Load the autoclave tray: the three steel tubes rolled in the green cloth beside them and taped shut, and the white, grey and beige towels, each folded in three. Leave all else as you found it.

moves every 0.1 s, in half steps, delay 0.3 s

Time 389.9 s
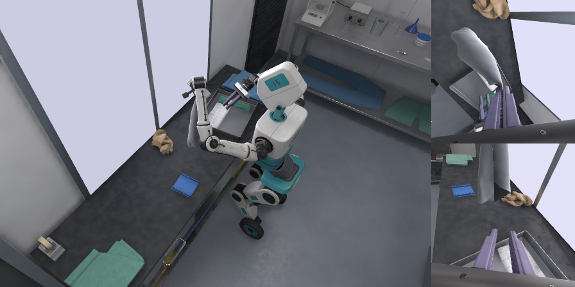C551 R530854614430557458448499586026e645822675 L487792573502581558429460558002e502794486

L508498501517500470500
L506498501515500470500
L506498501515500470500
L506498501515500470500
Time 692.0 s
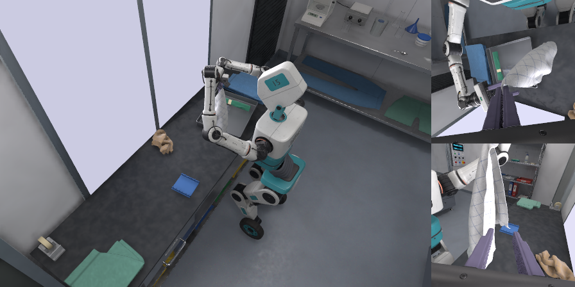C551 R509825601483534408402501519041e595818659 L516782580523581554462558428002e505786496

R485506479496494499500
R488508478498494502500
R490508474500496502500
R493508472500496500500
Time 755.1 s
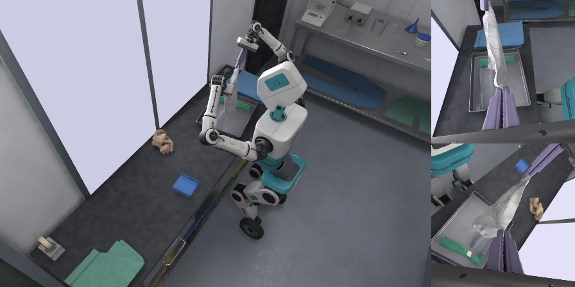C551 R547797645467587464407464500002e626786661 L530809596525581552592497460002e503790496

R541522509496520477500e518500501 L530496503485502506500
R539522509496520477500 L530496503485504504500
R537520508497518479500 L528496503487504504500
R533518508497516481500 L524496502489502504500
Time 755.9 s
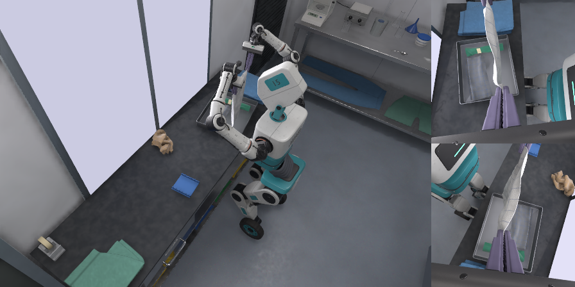C551 R564806649485593466405496530002e634787662 L542807597521592532590495457002e511780511

R508506501499504494500e505496497 L506500501498500502500
L504500501498500500500
hold
hold
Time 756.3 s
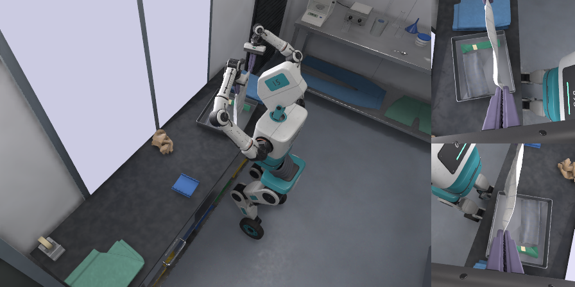C551 R569808650491594466408505538002e638784661 L545807598519595526590494457002e514777515

hold
hold
hold
hold
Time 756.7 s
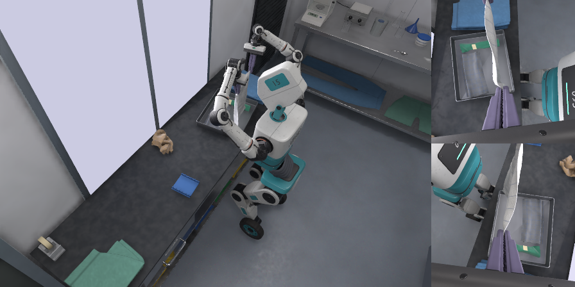C551 R569809650493594466408507539002e638784660 L546807598519595525590493457002e515777516

hold
hold
hold
hold
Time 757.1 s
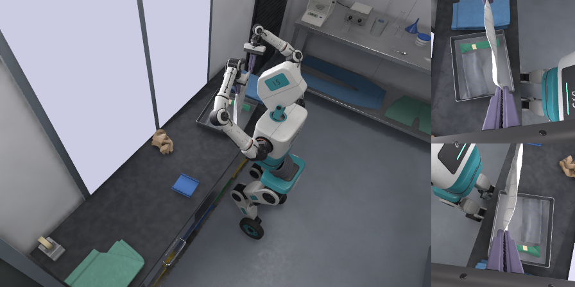C551 R569809650493594466408507539002e638784660 L546807598519595526590493457002e515777516

hold
hold
hold
hold
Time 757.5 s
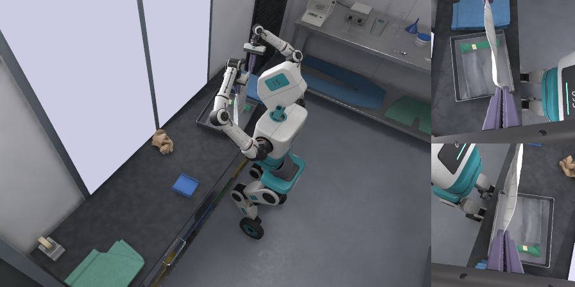C551 R569809650493594466408507539002e638784660 L546807598519595526590493457002e515777516

hold
hold
hold
hold
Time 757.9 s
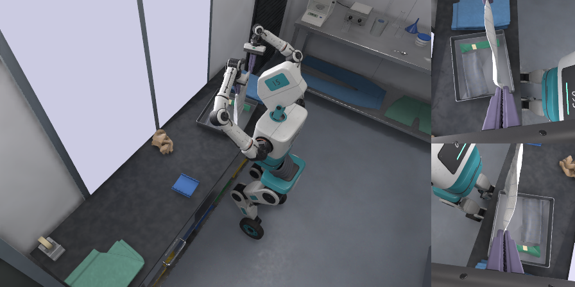C551 R569809650493594466408507539002e638784660 L546807598519595526590493457002e515777516

hold
hold
hold
hold
R502504500504502501500 L500504498497500504500
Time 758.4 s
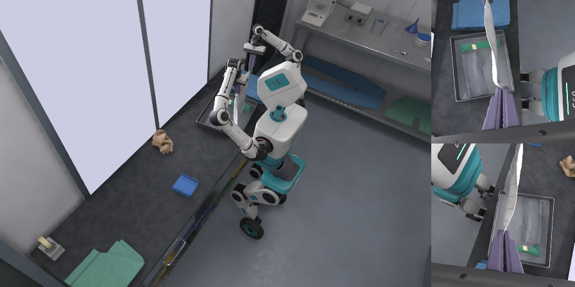C551 R569809650493594466408507539002e638784660 L546807598519595526590493457002e515777516

R504508503506502501500 L500506498497500506500
R506510503508502501500 L502510498497500508500
R506512503510502502500 L503512496497498508500
R506514503512502502500 L505514497496498510500
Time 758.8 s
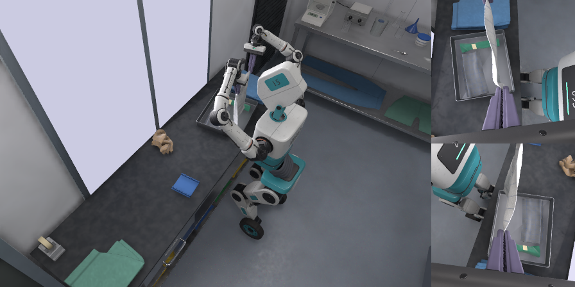C551 R569809650492594467408506539002e638784661 L546807598519595525590494457002e515776516

R506514503512500502500 L505514497494498509500
R506514503512500502500 L503516496494498509500
R508514503512502500500 L501514496496498510500
R508514503512502500500 L503514496496498510500
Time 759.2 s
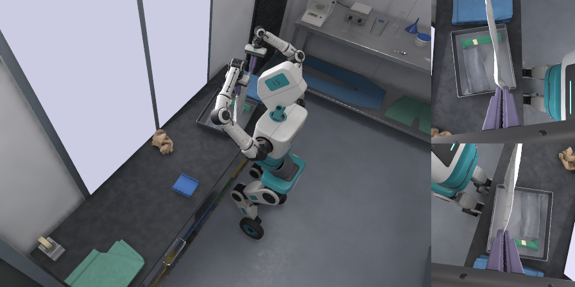C551 R571812651490596474409502541002e642784661 L546810597513597523591498458002e516775517

R506512501510502502500 L505514497494500509500
R506512503510502502500 L503512496494500509500
R504510503508502501500 L502508498497498508500
R502506502506502501500 L502506498
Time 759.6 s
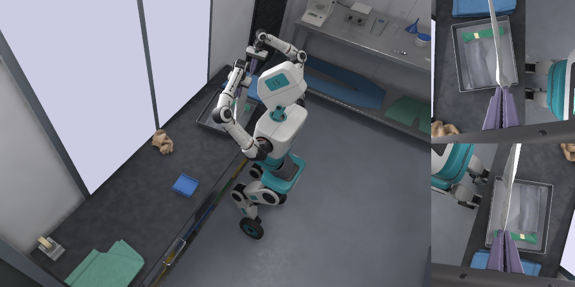C551 R572815652489598483409497541002e645785661 L547813596505598519591503459002e518774518

R502504500 L500504498500500502500
R502502500502500500500
L500500500
hold
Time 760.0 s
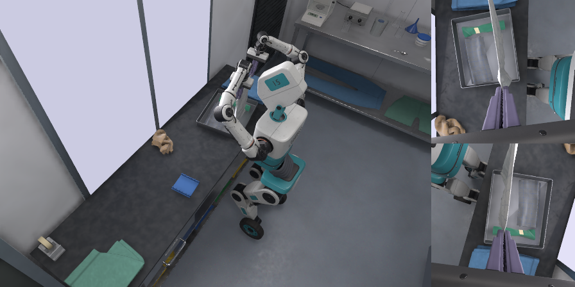C551 R573817652488599490410493542002e648785661 L548815596500599516591506460002e520773520

hold
hold
hold
hold
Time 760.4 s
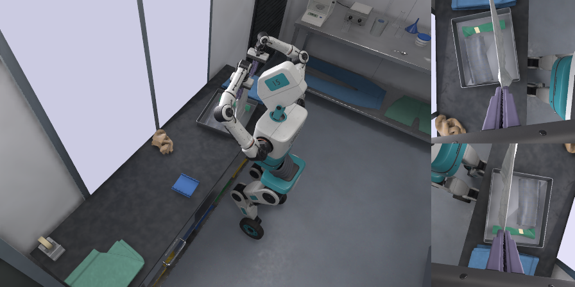C551 R573817652488599490410493542002e648785661 L548815596500599516591507459002e520773520

hold
hold
hold
R506502499500500498500 L506504499498500500500
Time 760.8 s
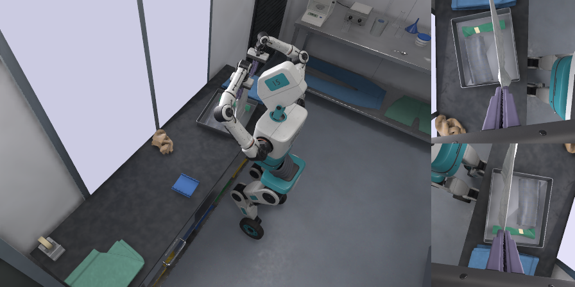C551 R573817652488599490410493542002e648785661 L548815596500599516591507459002e520773520

R513504498498500498500 L513508498498500498500
R516506499499500496500 L516510499498500498500
R519508497497500495500 L519510497499500496500e504498501
R521510497497498495500 L521512497497502495500
R521510497497498495500 L519512497497502495500
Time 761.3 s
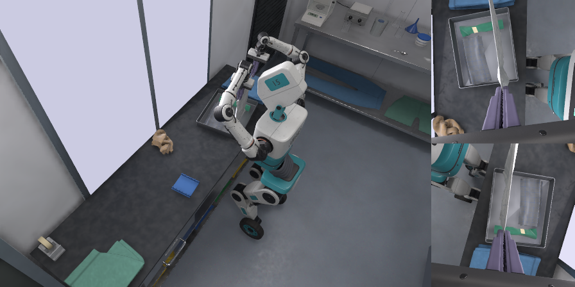C551 R575818652489599490410494542002e649786661 L549816596501599515591505459002e520773520

R514510498499500496500 L514512498499502496500
R510510500499500496500 L511514498499500494500
R504512499499500494500 L506514499499500494500
R500514500497500495500 L502514500497500495500
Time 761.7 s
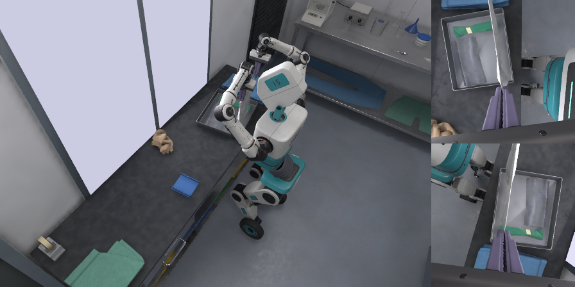C551 R579820651493599488409498541002e651787662 L554819595504599513591502458002e520773521

R498516502497500495500 L498514502
R498516502499500496500 L496516501499502496500
R496516501499498496500 L496518501499502496500
R494516501 L494516501499500496500
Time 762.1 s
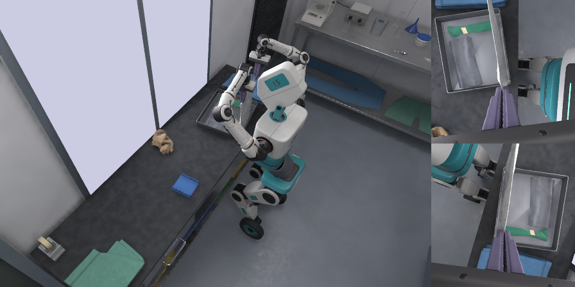C551 R580822651496599487409502541002e650788663 L555822595507599512591498458002e519775521

R493516505499500496500 L493516505499500496500
R491516505497500495500 L491514507499500496500
R487514506497500495500 L485514508497500495500
R482514509e484494499 L482514509
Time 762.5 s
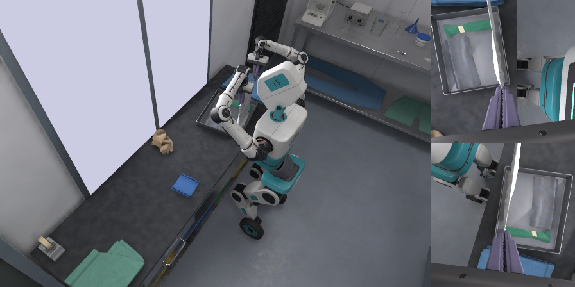C551 R579826652499599486409505541002e649789663 L553826596511599511591495458002e516777522

R480516511499500496500 L480516509498502498500
R478518510499500496500 L478520508499502496500
R476524512499500496500 L476524512497500495500e491514505
R473528514499498496500 L473526514497500495500
